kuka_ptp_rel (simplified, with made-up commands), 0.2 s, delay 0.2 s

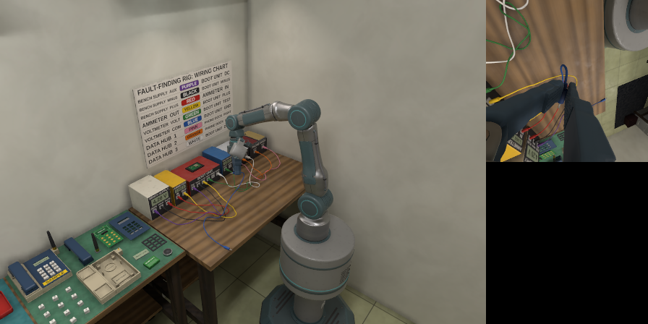R joints -2 7 108 13 76 -58, 430 72 184, -20 21 -96, -80 53 28, 8. Torso joints 23. Base. Camera -512 1146 1087, 56 -66 -51, -77 -64 -1

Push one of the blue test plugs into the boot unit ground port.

PTP_REL {A1 2.22, A2 5.63, A3 -3.00, A4 2.83, A5 -3.64, A6 12.11}
GRIP(6.9)
